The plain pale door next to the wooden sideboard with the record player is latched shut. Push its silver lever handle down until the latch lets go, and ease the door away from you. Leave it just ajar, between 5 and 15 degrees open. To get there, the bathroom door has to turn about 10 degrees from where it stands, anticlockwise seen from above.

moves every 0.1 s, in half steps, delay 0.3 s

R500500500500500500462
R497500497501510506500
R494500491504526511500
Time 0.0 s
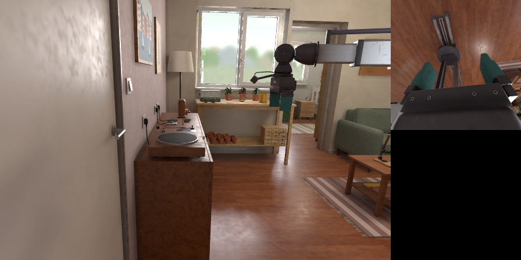C513 R579528474500600500495500600094e602479465

R491498486505548522500
R487494478503566534500
R486488474499576541500
R486484472493578544500
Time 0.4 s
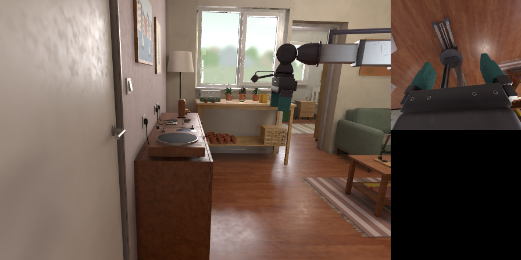C513 R578528473496600502504499600094e603479463

R486478472488578548500
R488474472482576549500
R493474475481564543500
R494478481483548534500
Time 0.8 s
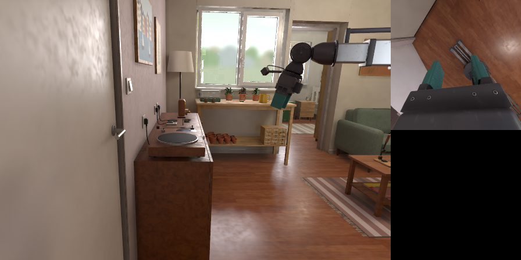C513 R576526468473596509552507585059e612479456

R496484489487528523500
hold
R500498498498502502500
hold
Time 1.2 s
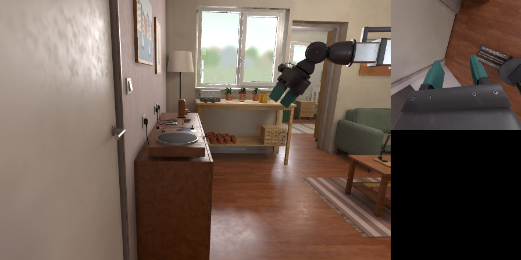C513 R573520463450585516579537548056e621479448

hold
B501500500
B506500499
B514500498
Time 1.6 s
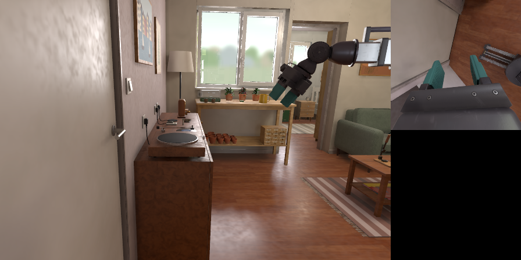C513 R573520463448584516579540546056e623479448

B524500497
B534500495
B542500494
B550500493
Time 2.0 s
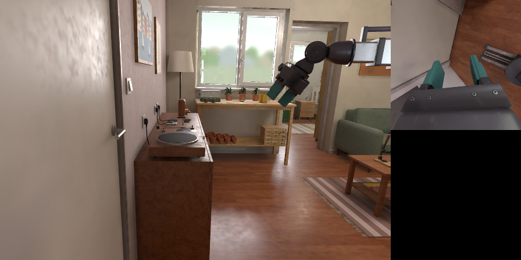C513 R570520463448584516579540546056e620479448

B557500492
B561501492
B564502491
B567502490
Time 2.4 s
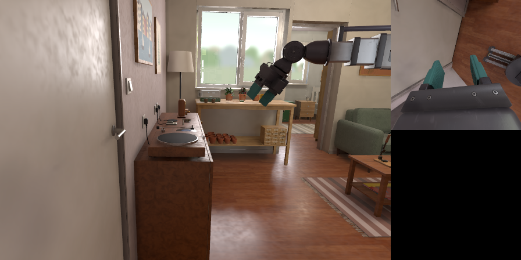C513 R551520465448584517580540544056e603479449

B568502490
R500500502 B568503491
B565504491
B562504491
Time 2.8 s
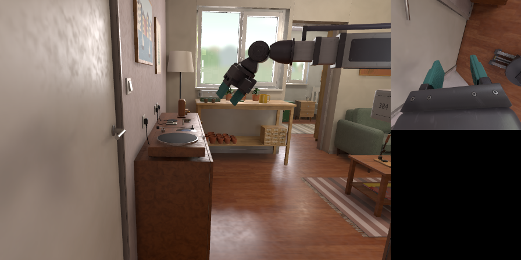C513 R524520468449584519581540542056e576479450

B558503492
B552503493
B545504494
B537503494
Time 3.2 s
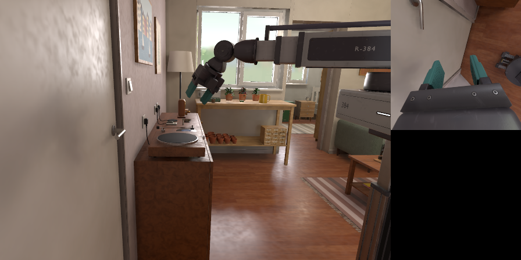C513 R500520470449584520582540540056e548479452

B528502496
B519502497
B510501499
hold
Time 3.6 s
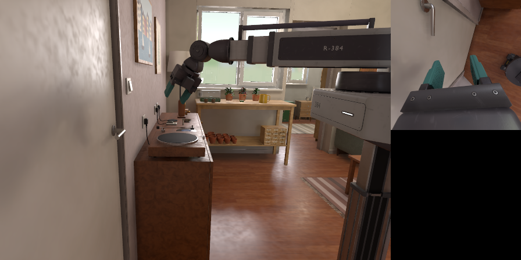C513 R480520472450584521583540538056e528479453

hold
hold
hold
hold
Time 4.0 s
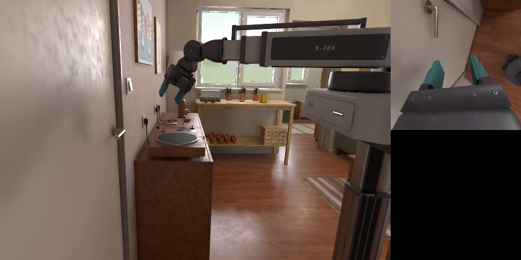C513 R476520473450584521583540538056e523479453

hold
hold
hold
R500502500
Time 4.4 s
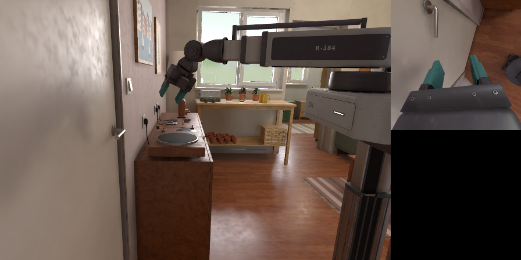C513 R476520473450584521583540538056e523479453

R500510500e500510500
R500520500e500522500
R500532500e500532500
R500542500e500540500
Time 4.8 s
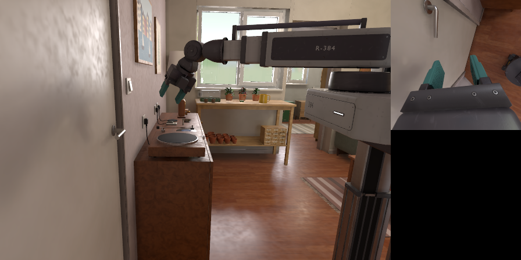C513 R476520473450584521583540538056e523479453

R500552500e498546500
R500558500e495546503
R500560500e495546503
R500556500e498546500
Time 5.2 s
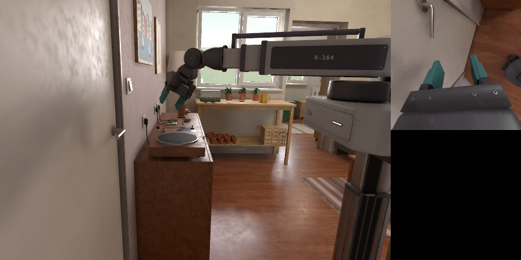C513 R476527473450584521583540538056e523485453

R500558500e498546500
R500556500e498546500
R500554500e500546500
R500554500e500546500
